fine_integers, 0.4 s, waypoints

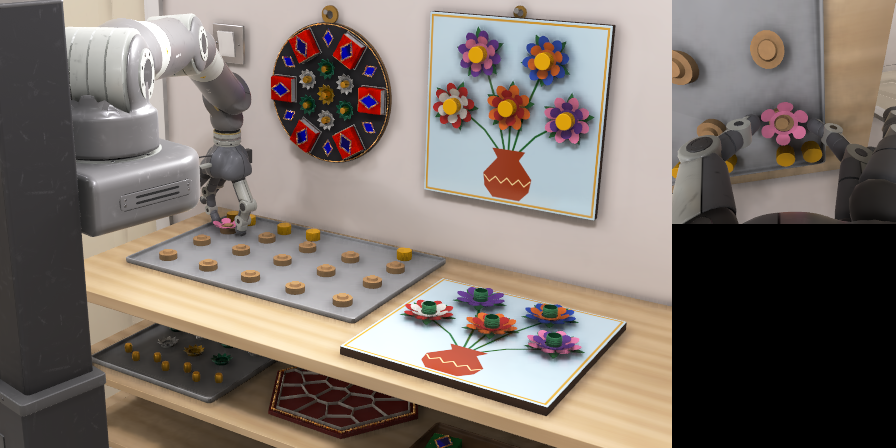R 658 461 831, 0 3 -100, 3 100 3, 64, tips 0 -45 176, 30 124 157, 0 43 178, -30 123 159. Base. Camera -680 -1134 1527, 69 65 -32, 69 -72 1
65814,46146,83059,511,31407,524,6426,0,-4477,17552,3034,12435,15659,0,4278,17802,-3034,12286,15870,0,0,0

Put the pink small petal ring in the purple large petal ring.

65863,46166,83073,652,31394,549,5876,0,-4077,17552,3034,12430,15724,0,3888,17799,-3034,12547,15678,-8,0,12
